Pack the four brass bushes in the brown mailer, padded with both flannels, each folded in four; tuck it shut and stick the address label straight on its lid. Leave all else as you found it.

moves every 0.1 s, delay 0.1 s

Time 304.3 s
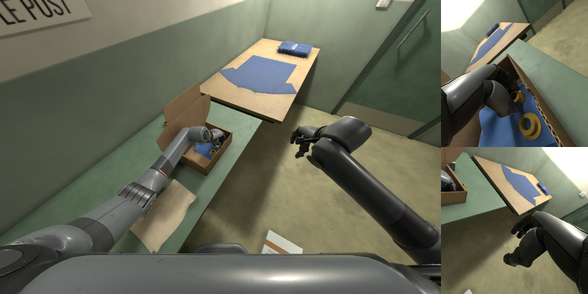C552 R577616336500600500514500599050t517513624i527580625m506580624r484580621e618595238 L498668382505600508446510416028t517476623i526431624m506431624r486435621e441610283 E500552

Lt500501500
hold
hold
L500488499
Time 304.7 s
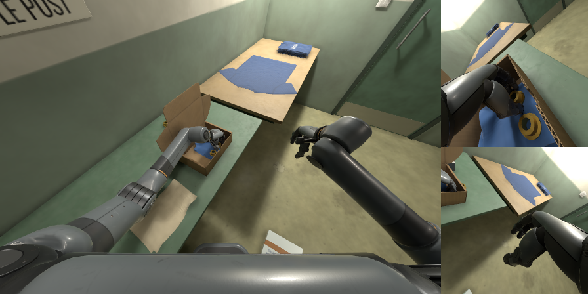C552 R577616336500600500514500599050t517513624i527580625m506580624r484580621e618595238 L498668382505600508446510416034t517479623i526428624m506428624r485428621e441610283 E500552

L500477498501499499500
L500471497502499499500
L501469497503499498500
L500470495505499497500
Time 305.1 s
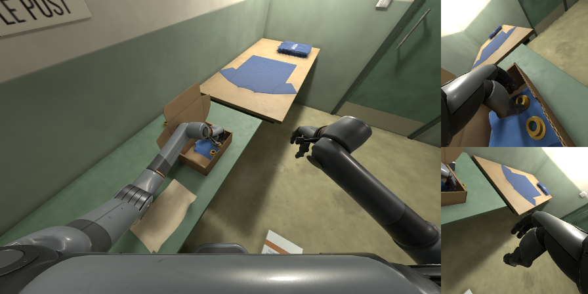C552 R577616336500600500514500599050t517513624i527580625m506580624r484580621e618595238 L498658382507599510447512416034t517479623i526428624m506428624r485428621e439611281 E500552

L499474492508499495500t500503500i500497500m500496500r500497500
L500478489511499493500t500508500i501491500m500491500r499491500
L500483487512499492500t500508500e495517470
L498486487513499491500t500506500m500494500e501518467
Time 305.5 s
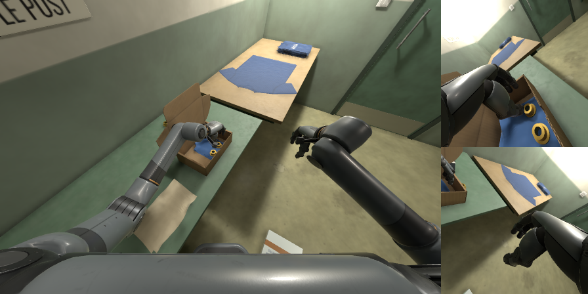C552 R577616336500600500514500599050t517513624i527580625m506580624r484580621e618595238 L498647378514596524450528418044t517483623i526423625m506423624r485423621e434615274 E500552

L497489488513499492500e499514469
L497491489511500493500e495509474
L497494490510500493500e497508477
L497495491509500494500e500507478
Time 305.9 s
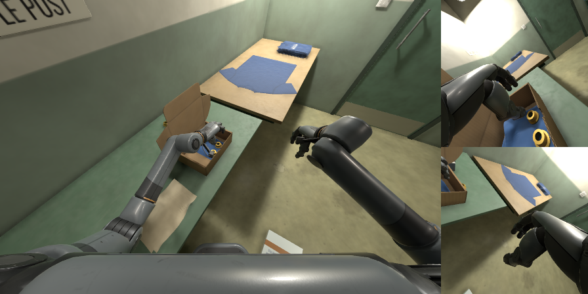C552 R577616336500600500514500599050t517513624i527580625m506580624r484580621e618595238 L497642374524588541455548424051t516487623i527420624m506419624r484419621e433621261 E500552

L498496492508500495500e498504483
L499498495
hold
hold
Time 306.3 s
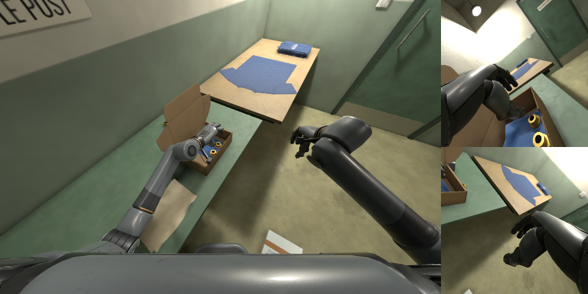C552 R577616336500600500514500599050t517513624i527580625m506580624r484580621e618595238 L497641372529582549458557429052t516487623i527420624m506419624r484419621e433623254 E500552

L500500501500500500500
hold
B492500500
B479500500
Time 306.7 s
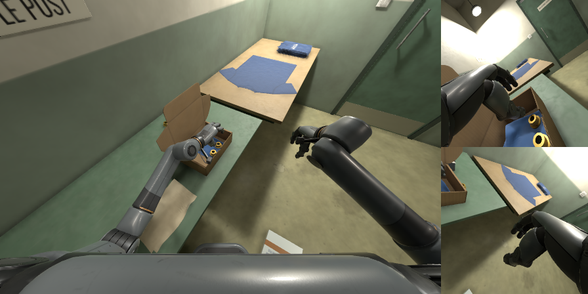C552 R577616336500600500514500599050t517513624i527580625m506580624r484580621e618595238 L497641372529582549458557429052t516487623i527420624m506419624r484419621e433623254 E500552

B465500501
B454500501
L499497495 B445500501
B440500501
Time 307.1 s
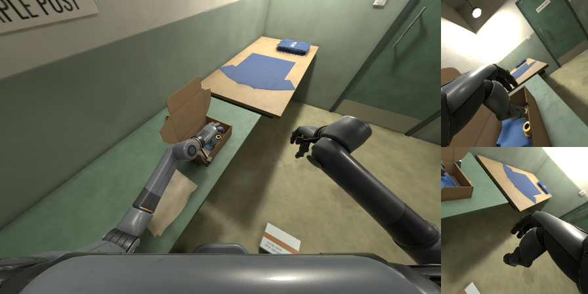C552 R577616336500600500514500599050t517514624i527580625m506580624r484580621e618595240 L497641372529582549458557429052t516487623i527420624m506419624r484419621e433623257 E500552

B440500501
B445500501
B453500501
B464500501
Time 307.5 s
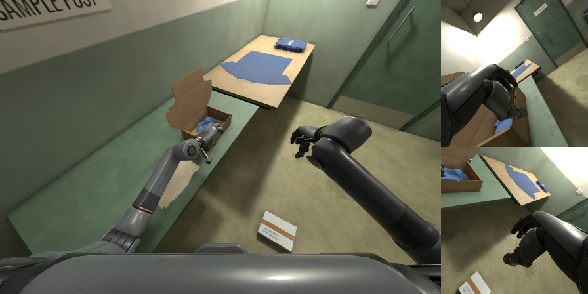C552 R577616337500600500514500599050t517513624i527580625m506580624r484580621e618595241 L497640372529582549458557429052t516487623i527420624m506419624r484419621e432623258 E500552

B478500500
hold
hold
hold
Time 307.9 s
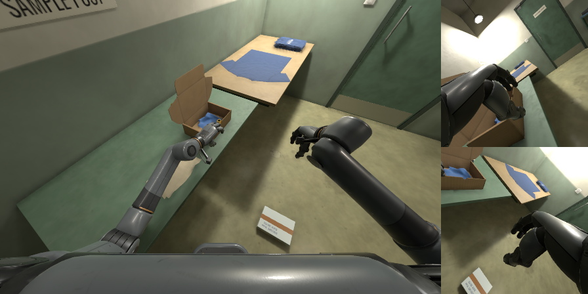C552 R577615337500600501514499599050t517513624i527580625m506580624r484580621e618595239 L497640372529582549458557429052t516487623i527420624m506419624r484419621e432623255 E500552

hold
hold
hold
hold
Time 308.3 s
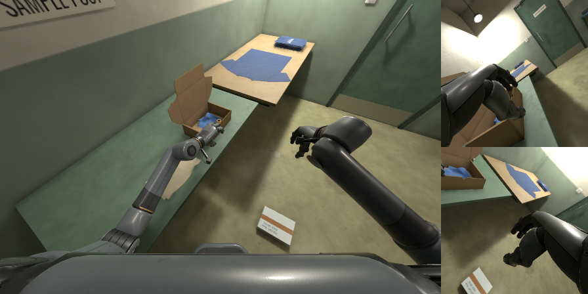C552 R577616336500600500514500599050t517514624i527580625m506580624r484580621e618595238 L497641372529582549458557429052t516487623i527420624m506419624r484419621e432623255 E500552

L500501501
hold
hold
hold
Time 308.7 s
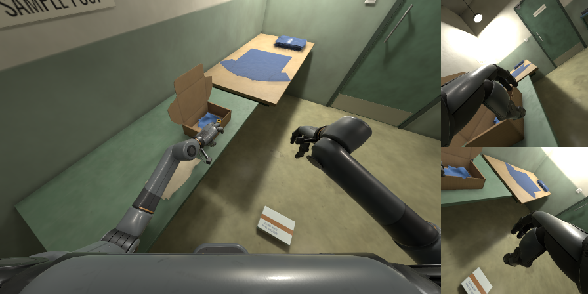C552 R577616336500600500514500599050t517514624i527580625m506580624r484580621e618595237 L497641371529582549458557429052t516487623i527420624m506419624r484419621e433623254 E500552

L500498500
L500496500501501499500
L499492500503501499500
L498488500504502499500
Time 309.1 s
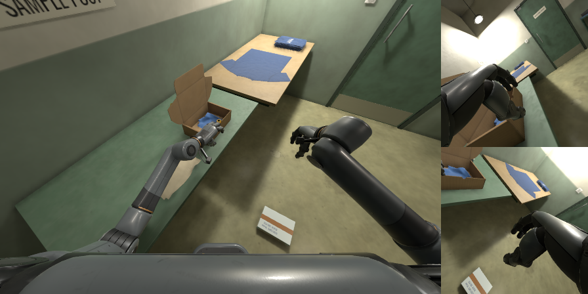C552 R577616336500600500514500599050t517514624i527580625m506580624r484580621e618595238 L497639371530582550458558430052t516487623i527420624m506419624r484419621e432622254 E500552

L498483499505502498500
L498480499507503497500e492498500
L497478499508503497500
L495474500508502496500
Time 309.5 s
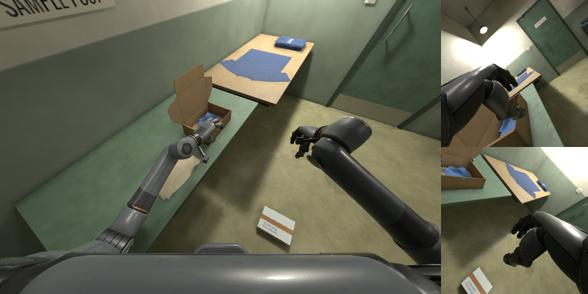C552 R577616336500600500514500599050t517514624i527580625m506580624r484580621e618595238 L496631372534576555458565437052t516487623i527420624m506419624r484419621e429622254 E500552

L492471500508502496500
L490470499509502496500
L489469499509501496500
L486470500508500495500e483493500
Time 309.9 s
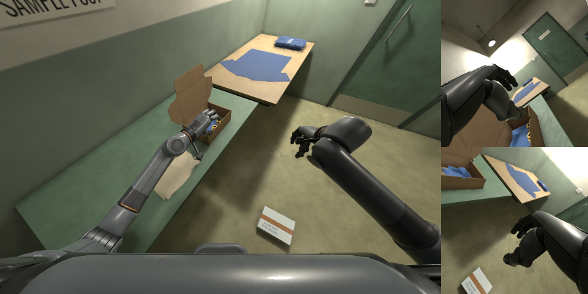C552 R577616336500600500514500599050t517514624i527580625m506580624r484580621e618595238 L492618372540566564460575448052t516487623i527419624m506419624r484419621e421619255 E500552

L484471500507499495500e480491500
L481474501506497496500e479490500
L479476502505496496500e480489499
L476481503503495497500
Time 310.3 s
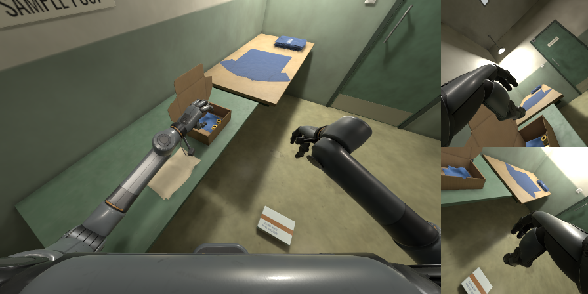C552 R577616336500600500514500599050t517514624i527580625m506580624r484580621e618595238 L485605372542556571466582455052t516487623i527419624m506419624r484419621e413615255 E500552

L475488504500495498500
L475493505498494499500e479485500
L474499506495493501500e477482500
L474507505492494503500e479483499
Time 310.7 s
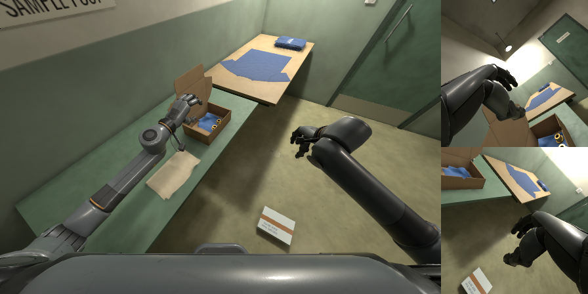C552 R577616336500600500514500599050t517514624i527580625m506580624r484580621e618595238 L474601374537556574472583452052t516487623i527419624m506419624r484419621e404609254 E500552

L474515503490494504500e480483498
L476520500489494505500e481482498
L477525498487495506500e482481498
L478530494485497508500e483481498
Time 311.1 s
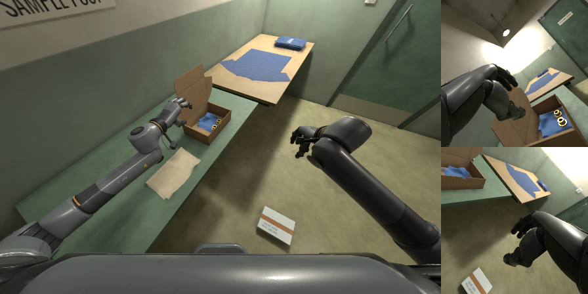C552 R577616336500600500514500599050t517514624i527580625m506580624r484580621e618595238 L462608375527569567472572437052t516487623i527419624m506419624r484419621e395602254 E500552

L480533490483499509500e484480498
L481535486483500509500e485480498
L483535482483501509500e486481498
L485534478482502509500e488482498
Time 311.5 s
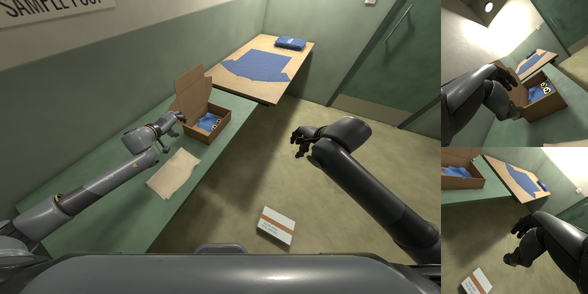C552 R577616336500600500514500599050t517514624i527580625m506580624r484580621e618595238 L453624369516586548464551421052t516487623i527419624m506419624r484419621e388593253 E500552

L487532476482503508500e489482499
L488530474484504507500e491483499
L489526473485504507500e492485498
L491523474486505506500e493486499
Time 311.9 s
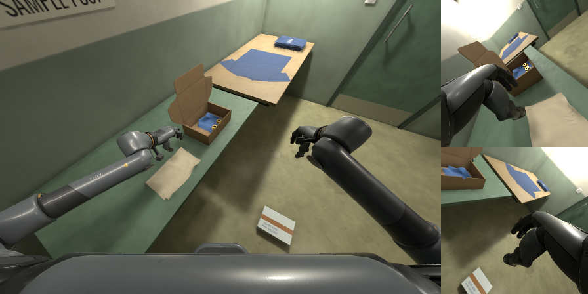C552 R577616336500600500514500599050t517514624i527580625m506580624r484580621e618595238 L447638357507597524456525414052t516487623i527419624m506419624r484419621e384586251 E500552

L493519476487505505500e494487500
L494515478489504504500e495489499
L495512481491503503500e496491499
L496509485493503502500e497493500
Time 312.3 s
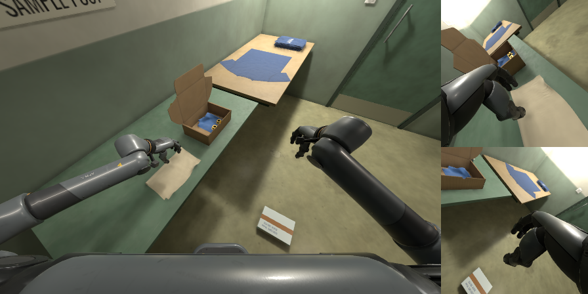C552 R577616336500600500514500599050t517514624i527580625m506580624r484580621e618595238 L444646346502600506449506414052t516487623i527419624m506419624r484419621e381581251 E500552

L498505490495502501500
L499503495
hold
hold
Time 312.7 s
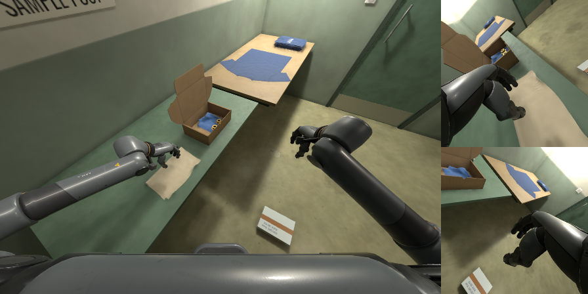C552 R577616336500600500514500599050t517514624i527580625m506580624r484580621e618595238 L443648342500600500447500415052t516487623i527419624m506419624r484419621e380578250 E500552

L500501500
L500504499
L500509499500501500500
L500512499
L499513499
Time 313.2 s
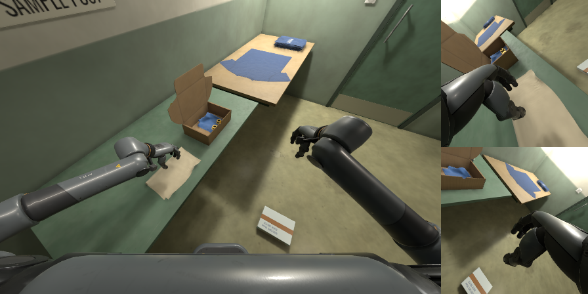C552 R577616336500600500514500599050t517514624i527580625m506580624r484580621e618595238 L443650342500600500446500416052t516487623i527419624m506419624r484419621e380579250 E500552

L499515499500500501500
L500517498
L500517498500501500500
L499517499
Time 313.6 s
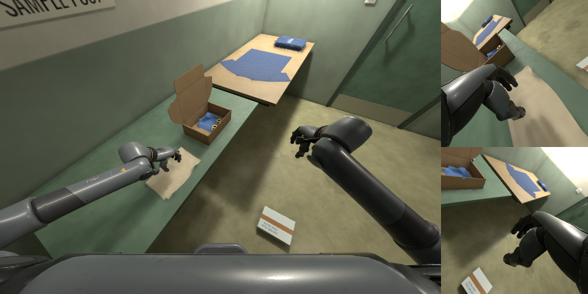C552 R577616336500600500514500599050t517514624i527580625m506580624r484580621e618595238 L443657341500600500446500416052t516487623i527419624m506419624r484419621e382583250 E500552

L499515499
L500514498
L500512499
L500510499
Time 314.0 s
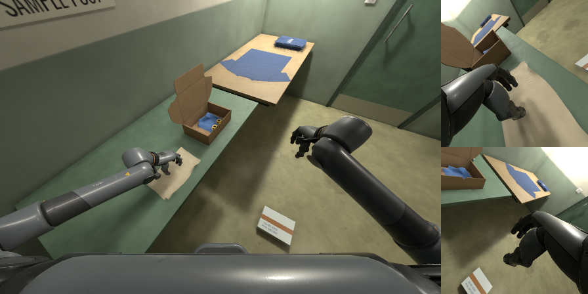C552 R577616336500600500514500599050t517514624i527580625m506580624r484580621e618595238 L443664341500600500445500416052t516487623i527419624m506419624r484419621e383587250 E500552

L500506499499501500500
hold
hold
hold
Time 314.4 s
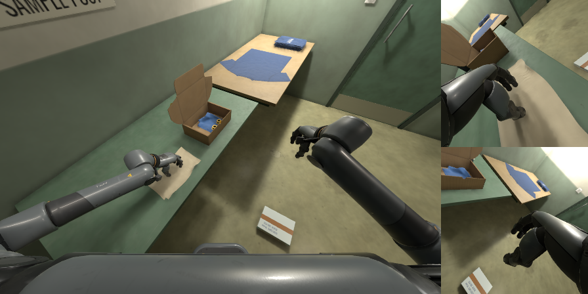C552 R577616336500600500514500599050t517514624i527580625m506580624r484580621e618595238 L443667340500600499445499417052t516487623i527419624m506419624r484419621e384588250 E500552

L500501500
L500503500
L500505500501499500500
L500505500
L500505500
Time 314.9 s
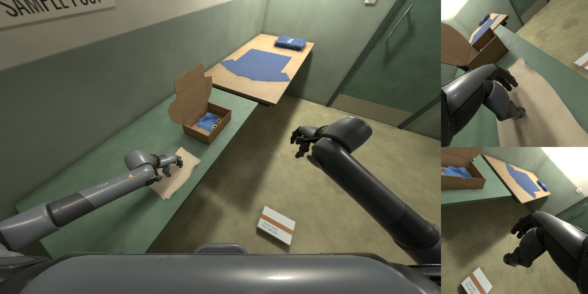C552 R577616336500600500514500599050t517514624i527580625m506580624r484580621e618595238 L443668341500600500445500416052t516487623i527419624m506419624r484419621e385589250 E500552

L500505500
L500505500
L500505500
L500506500
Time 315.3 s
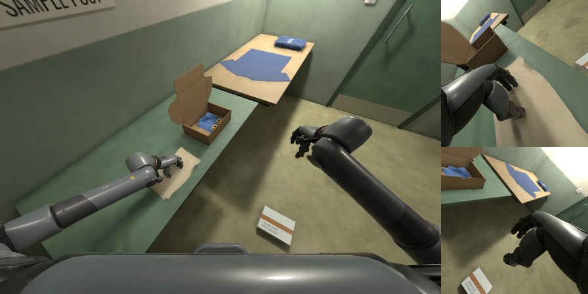C552 R577616336500600500514500599050t517514624i527580625m506580624r484580621e618595238 L443670341500600500445500416052t516487623i527420624m506419624r484419621e385590250 E500552

L500500499
Lm500499501
hold
hold
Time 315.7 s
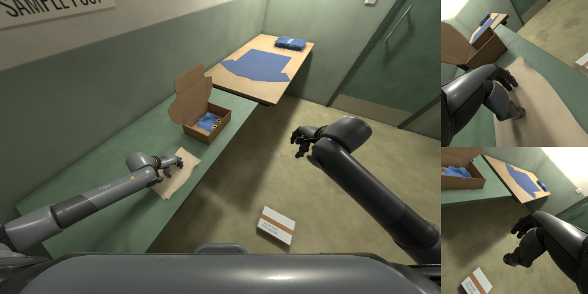C552 R577616336500600500514500599050t517514624i527580625m506580624r484580621e618595238 L443670341500600500445500416052t516488623i527420624m506419624r484419621e385590250 E500552

hold
hold
hold
L500502500
hold
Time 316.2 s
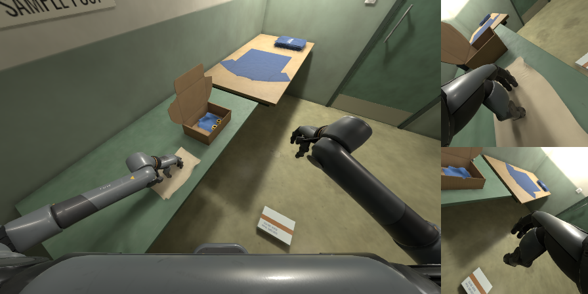C552 R577616336500600500514500599050t517514624i527580625m506580624r484580621e618595238 L443670341500600500445500416052t516487623i527419624m506419625r484419621e385590250 E500552

hold
L500503500
hold
Lt501500500
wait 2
Lt500495500i500505500m500505500r500505500
hold
Lt500495500r500505500
Lt500495500i500504500m500505500r500505500
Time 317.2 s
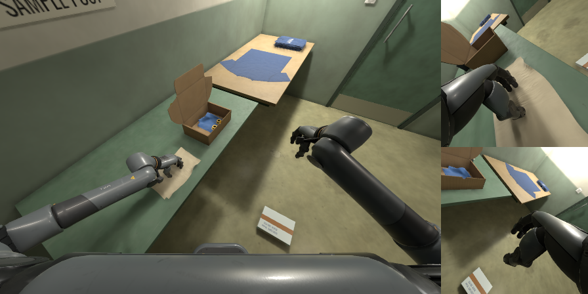C552 R577616336500600500514500599050t517514624i527580625m506580624r484580621e618595238 L443670341500600501445501416047t517486623i526423624m506422624r485423621e385590250 E500552

Li500504500m500505500r500505500
Lt500496500i500504500r500505500
Lt500496500i500504500m500505500r500505500
Lt501495500i500504500m500505500r500505500
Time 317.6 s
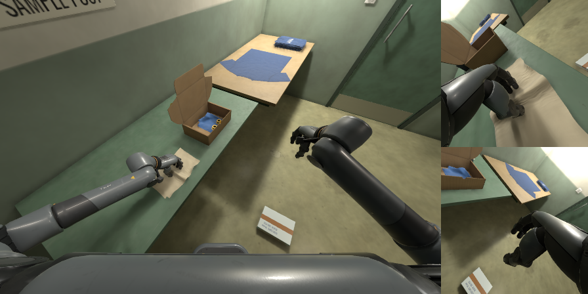C552 R577616336500600500514500599050t517514624i527580625m506580624r484580621e618595238 L443670341500600500445500416039t516482624i526427624m506428624r485428621e385590250 E500552

Li500504500r500505500
Lt501495500i500504500m500505500r500505500
Lt500495500i500504500m500505500r500505500
Lt500495500i500504500r500505500
